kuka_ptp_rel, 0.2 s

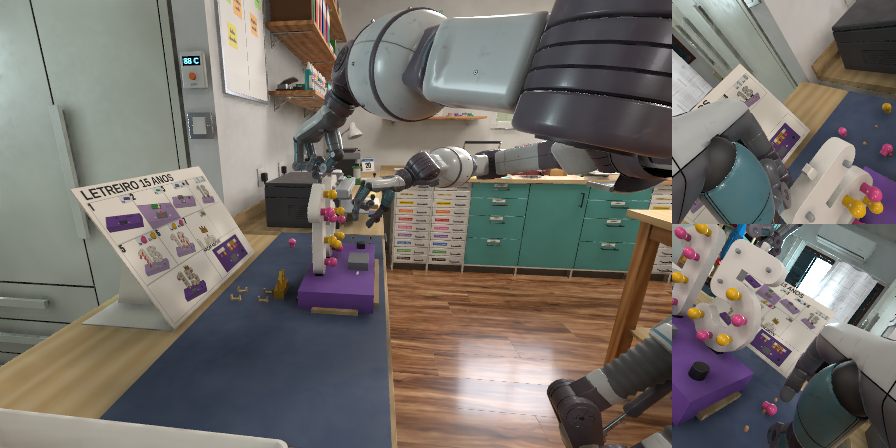R joints 83 72 -58 126 37 -39 49, 720 -238 106, 42 20 -88, 82 33 47, 14, tips 21 34 153, 23 83 155, 9 54 93. L joints 130 31 -85 94 74 -70 42, 822 -23 250, 1 0 -100, -91 42 -1, 0, tips 29 -54 100, 27 -53 151, 8 -55 93. Torso joints 387. Base. Camera 683 716 354, 12 -96 -27, -99 -13 0

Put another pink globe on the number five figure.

R: PTP_REL {A1 0.77, A2 -2.95, A3 1.38, A4 -5.61, A5 9.88, A6 -2.77, A7 6.12}
R: GRIP(14.3)
L: PTP_REL {A1 0.11, A2 0.14, A3 0.04, A4 0.36, A5 -0.05, A6 -0.10, A7 0.21}
L: SET_index({index_x -1.0, index_y -1.5, index_z 1.1})
